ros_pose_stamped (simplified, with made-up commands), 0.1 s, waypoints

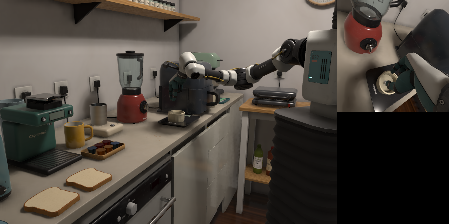R 397 -589 143, 12 0 -99, 1 -100 0, 12, tips 15 28 125, 15 66 125, 6 43 74, -10 40 66, -21 39 60. Camera 858 746 410, -30 -92 -23, -95 31 0
pose: {position: {x: 0.3972, y: -0.5892, z: 0.1430}, orientation: {x: -0.998, y: -0.006, z: -0.060, w: 0.000}}
gripper: {position: 0.0119}
thumb: {thumb_x: 0.0151, thumb_y: 0.0278, thumb_z: 0.1247}
index: {index_x: 0.0148, index_y: 0.0662, index_z: 0.1252}
middle: {middle_x: 0.0059, middle_y: 0.0431, middle_z: 0.0738}
ring: {ring_x: -0.0097, ring_y: 0.0398, ring_z: 0.0660}
little: {little_x: -0.0209, little_y: 0.0392, little_z: 0.0599}

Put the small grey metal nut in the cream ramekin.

pose: {position: {x: 0.4080, y: -0.5826, z: 0.1562}, orientation: {x: -0.997, y: -0.041, z: -0.060, w: 0.003}}
gripper: {position: 0.0125}
thumb: {thumb_x: 0.0149, thumb_y: 0.0279, thumb_z: 0.1247}
index: {index_x: 0.0145, index_y: 0.0657, index_z: 0.1251}
middle: {middle_x: 0.0057, middle_y: 0.0435, middle_z: 0.0741}
ring: {ring_x: -0.0097, ring_y: 0.0399, ring_z: 0.0662}
little: {little_x: -0.0214, little_y: 0.0390, little_z: 0.0595}
